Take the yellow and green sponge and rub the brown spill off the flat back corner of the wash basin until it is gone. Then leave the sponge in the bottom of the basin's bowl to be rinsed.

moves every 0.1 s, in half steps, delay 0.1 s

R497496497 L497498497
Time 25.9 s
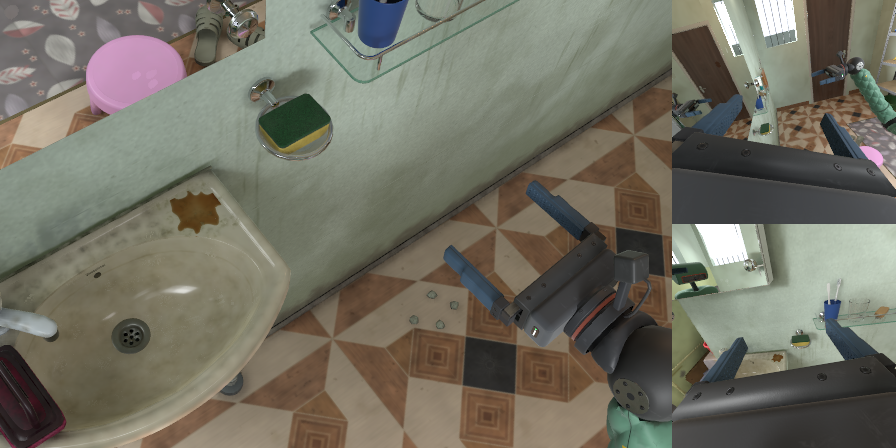C560 R558686362437507577577492564110e613786253 L436650332585507552545542421110e290712341

R492506507497500499500
R484518520494500496500
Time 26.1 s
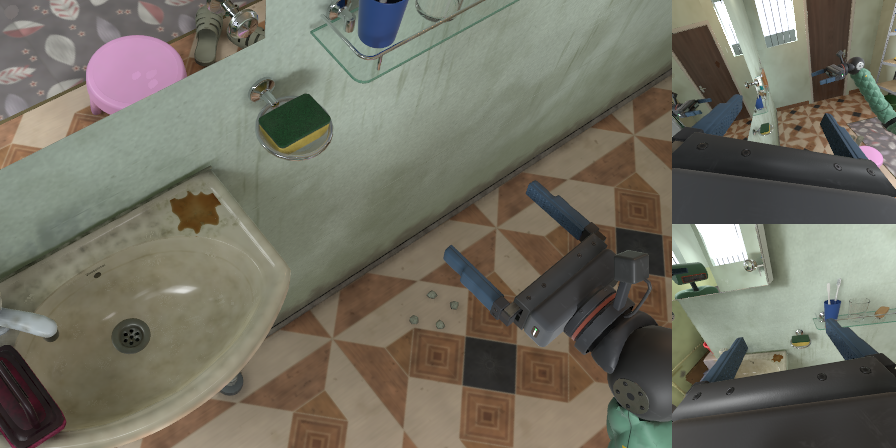C560 R557686362437507577577492564110e613786253 L436650332585507552545542421110e290712341

R471536541489502493500
R461552559486502490500
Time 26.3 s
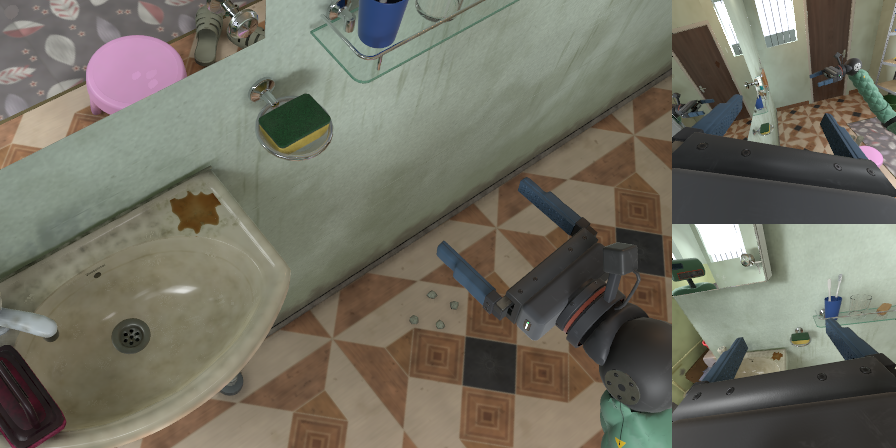C560 R556689365437510577577493564110e613785253 L436650332585507552545542421110e290712341

R456562571484502489500
R455566574482504489500e490488547
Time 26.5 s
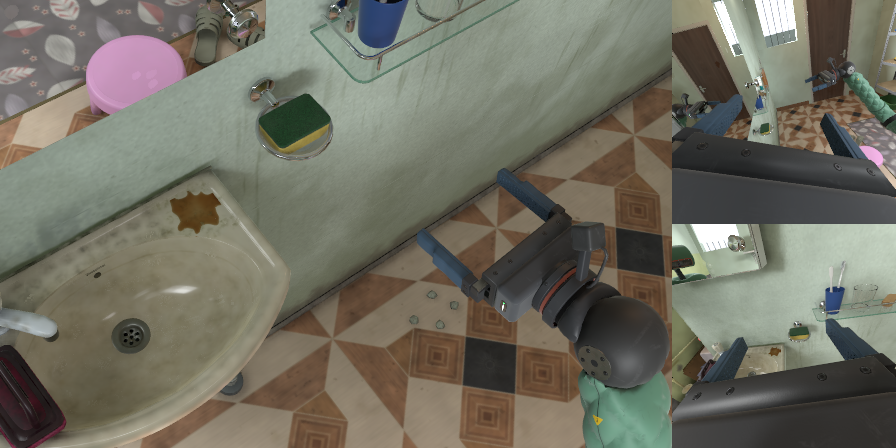C560 R551695373438517577577493564110e613783255 L436650332585507552545542421110e290712341

R453568575482504489500
R452566573482502489500
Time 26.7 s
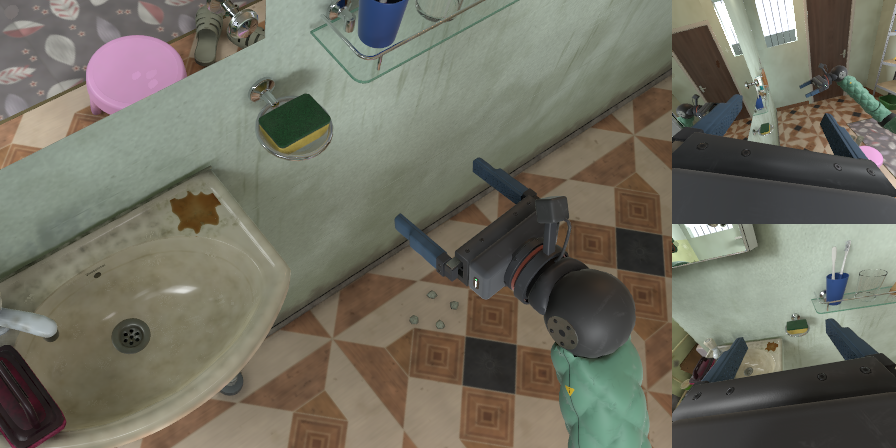C560 R547703381440525576577495563110e613781259 L436650332585507552545542421110e290712341

R455566574481502487500
R454566572481504487500
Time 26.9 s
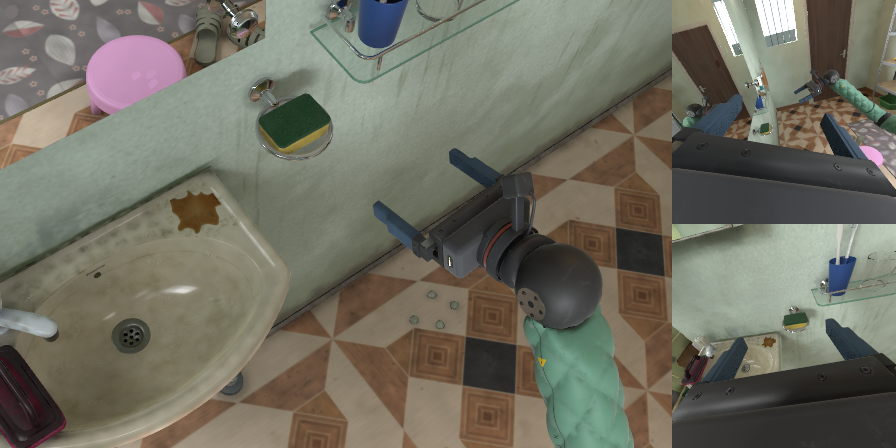C560 R542710389441532574577496563110e611780265 L436650332585507552545542421110e290711341

R453568575481504487500
R453568575481502487500
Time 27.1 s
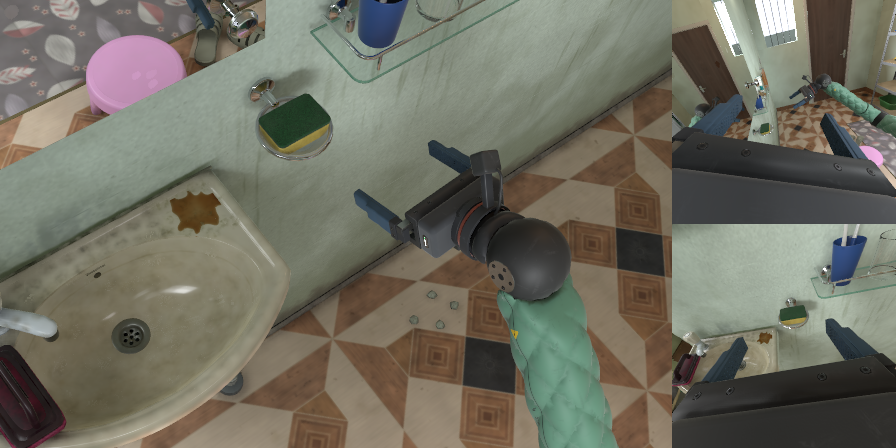C560 R537718397444540572578497562110e609779271 L436650332585507552545542421110e290711341

R453568575482502489500e454506578
R453566575482504489500e450508578
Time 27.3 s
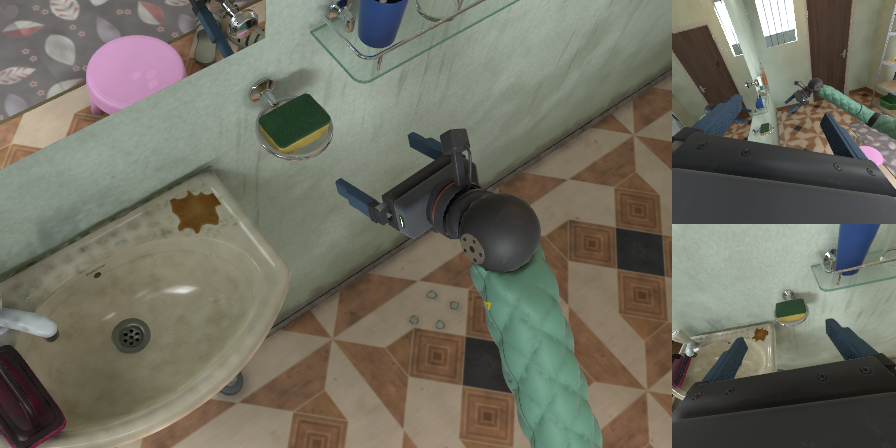C560 R533725406446548569578498562110e606779278 L436650332585507552545542421110e290711341

R452564573484504489500
R454560570484502489500
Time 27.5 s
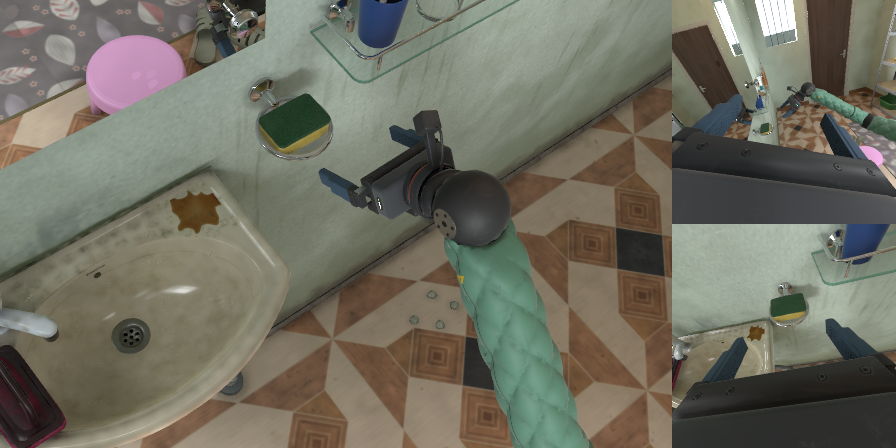C560 R528733414449554567579499561110e602780286 L436650332585507552545542421110e290711341

R454554566487502492500
R452548566489502493500
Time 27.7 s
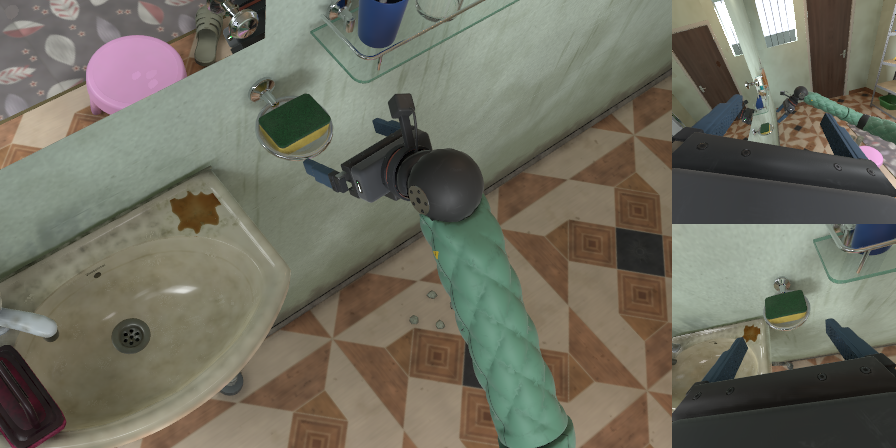C560 R523740422451560564579500561110e597779292 L436650332585507552545542421110e290711341

R459534556
R466522545
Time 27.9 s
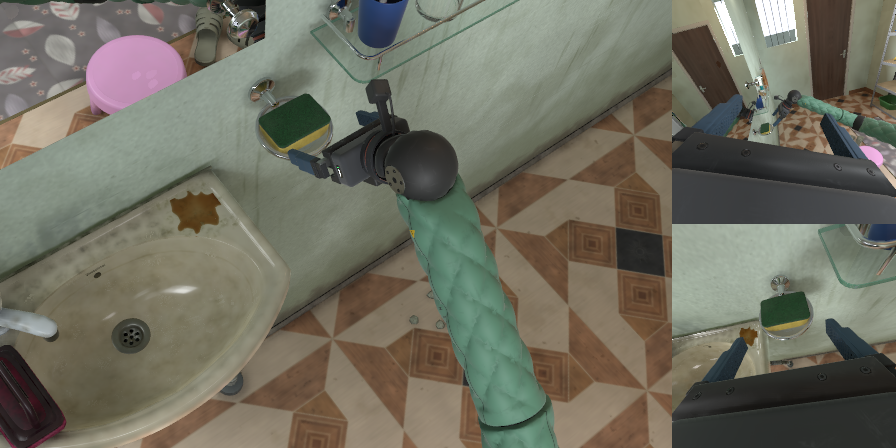C560 R518745429453563562580500561110e592779299 L436650332585507552545542421110e290711341

R479512526
R491502509
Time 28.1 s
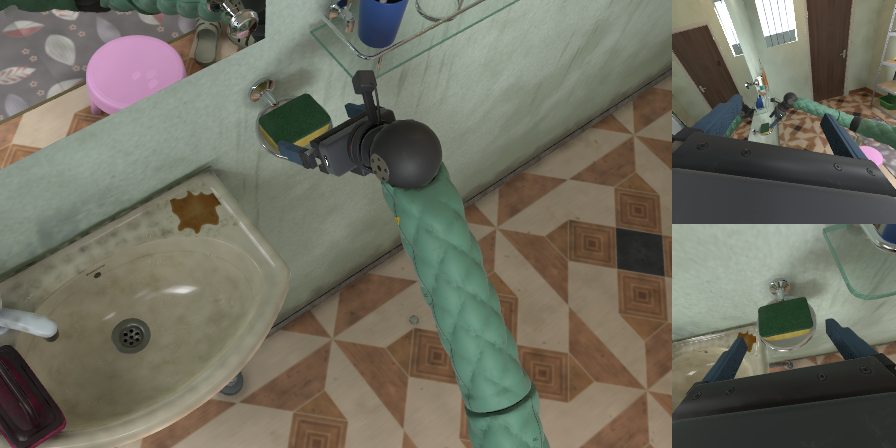C560 R515747433453563562580500560110e588779303 L435650332585507552545542421110e290711341

hold
hold
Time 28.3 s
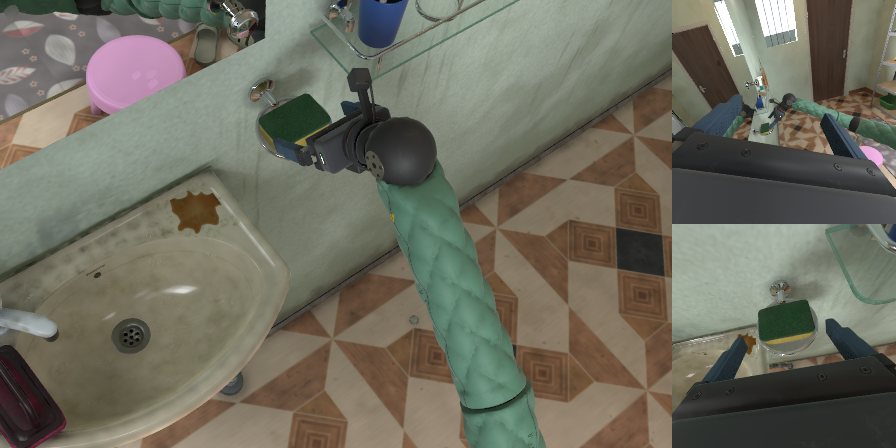C560 R514748434453563562580500560110e587780304 L435650332585507552545542421110e290711341

R501496497499500498500
R501498497
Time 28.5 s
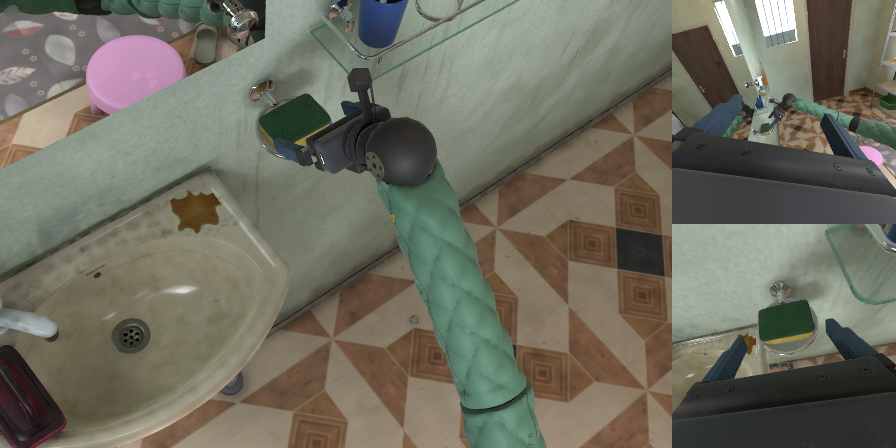C560 R514747434453563562580500560110e587780304 L435650332585507552545542421110e290711341

R498500501
R492508509
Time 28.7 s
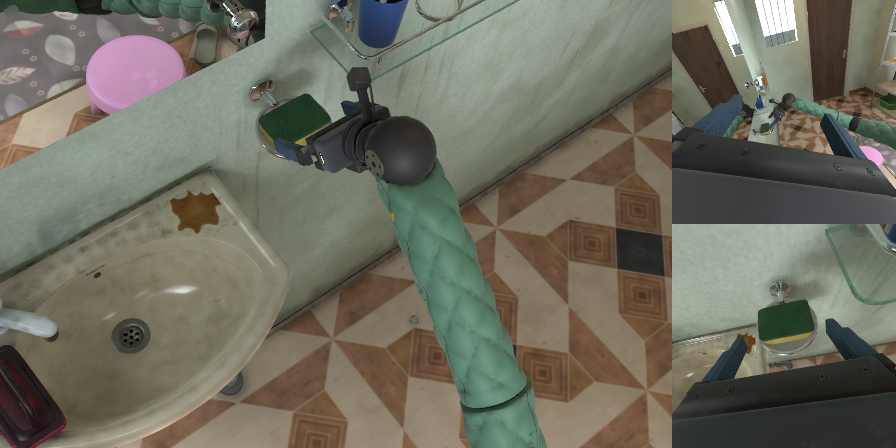C560 R515748434454564562580500560110e587779304 L435650332585507552545542421110e290711341

R483518518
R475528527
